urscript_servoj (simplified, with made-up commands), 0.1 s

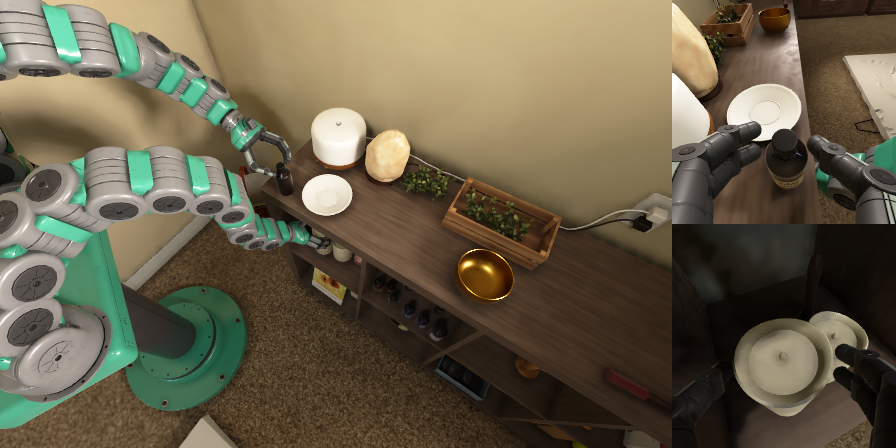R joints -39 26 26 26 -5 -18 77, 712 -79 134, 76 1 -65, 1 -100 1, 94, tips 0 -56 146, 12 55 147, -12 55 147. L joints 12 10 -27 30 126 26 -51, 640 -20 488, 36 -74 -57, -92 -37 -10, 42, tips 0 30 145, 12 -29 146, -12 -29 146. Camera 487 -600 1127, 25 45 -86, 85 -53 -2
right: servoj([-0.6779, 0.4566, 0.4508, 0.4476, -0.0788, -0.3093, 1.3465])
right: rq_move(66)
right: set_thumb([0.000, -0.056, 0.146])
right: set_index([0.012, 0.055, 0.147])
right: set_middle([-0.012, 0.055, 0.147])
left: servoj([0.2153, 0.1667, -0.4767, 0.5198, 2.1955, 0.4611, -0.8900])
left: rq_move(170)
left: set_thumb([0.000, 0.030, 0.145])
left: set_index([0.012, -0.029, 0.146])
left: set_middle([-0.012, -0.029, 0.146])

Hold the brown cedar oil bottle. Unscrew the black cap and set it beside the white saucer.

right: servoj([-0.6496, 0.4491, 0.4525, 0.4626, -0.1019, -0.3238, 1.3231])
right: rq_move(60)
right: set_thumb([0.000, -0.057, 0.145])
right: set_index([0.012, 0.056, 0.147])
right: set_middle([-0.012, 0.056, 0.147])
left: servoj([0.2201, 0.1549, -0.4905, 0.5007, 2.1054, 0.4372, -0.7756])
left: set_thumb([0.000, 0.030, 0.146])
left: set_index([0.012, -0.030, 0.147])
left: set_middle([-0.012, -0.030, 0.146])
